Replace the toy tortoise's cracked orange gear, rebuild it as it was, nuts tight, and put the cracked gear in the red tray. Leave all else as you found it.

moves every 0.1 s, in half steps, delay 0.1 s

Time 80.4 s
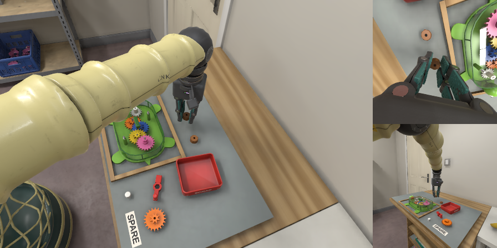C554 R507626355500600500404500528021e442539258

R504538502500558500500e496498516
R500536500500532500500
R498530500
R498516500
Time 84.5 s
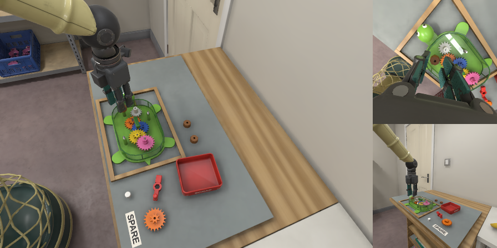C554 R456619360500600500577500436032e375492305

R500534500
R500530502
R500514502
hold
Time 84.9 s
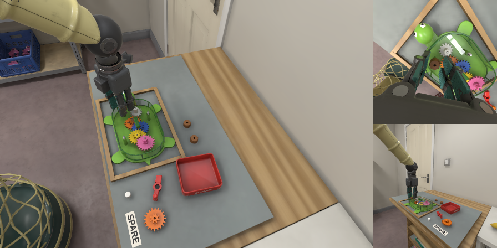C554 R457625360500600500577500436032e377493307

hold
R500500500500500500468
hold
hold
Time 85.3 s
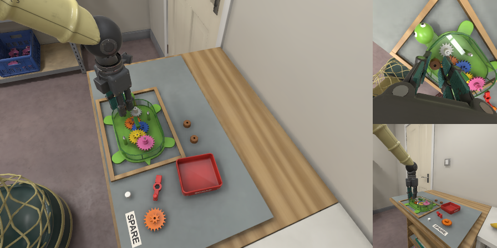C554 R456625360500600500577500436028e377494307

hold
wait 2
R498500500500458500500e525496466
R498500500500414500500
R500500500500398500500e561498428
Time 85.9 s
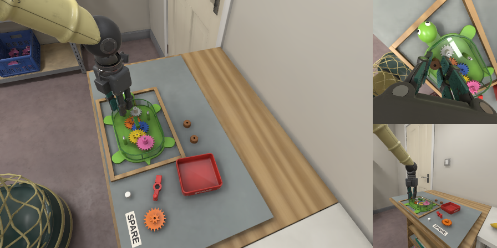C554 R456625360500600500589499454022e379493304

R500500500500396500500
R500500500500396502500
R500500500500398500500e563516430
R500500502500398500500
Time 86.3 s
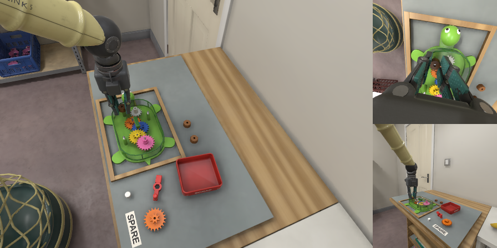C554 R456625360500600500595500531022e391494290

R500498500500398500500e563524432
R500498502500398502500
R498500500500398502500e562532438
R498500500500398500500
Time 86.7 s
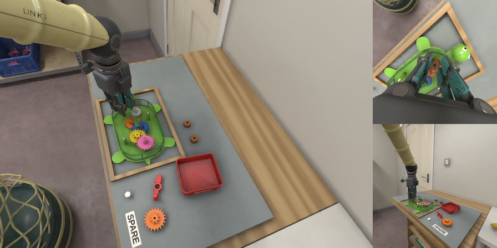C554 R456625360500600500546500589022e404499275

R498500500500398500500e558540443
R500498502500398500500
R500498502500398502500e555548451
R498500502500398502500
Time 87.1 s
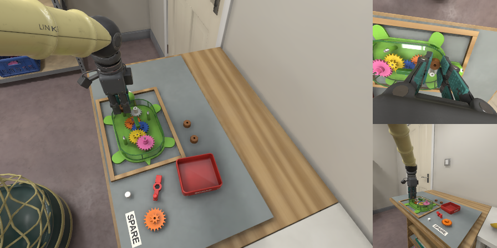C554 R456625360501600500470500596022e416506263

R498500500500398500500e548548458
R498498500500398500500
R500498500498398500500e541548468
R498498502498396500500
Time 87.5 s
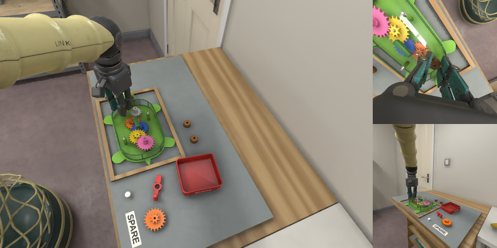C554 R456625360500600500412500547022e427517254

R498500502500396500500
R500500500500398500500e533544475
R500498500500398500500
R500500500500398500500e528544479
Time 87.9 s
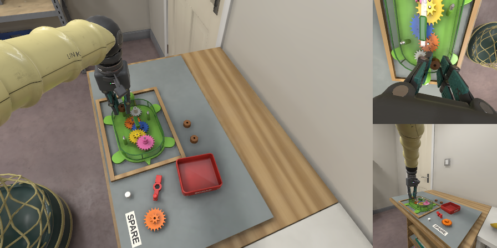C554 R456625360500600500404500471022e434527249

R498500502500398498500
R498498502500398498500e524540484
R498498502500396500500
R500500500500396500500e521538486
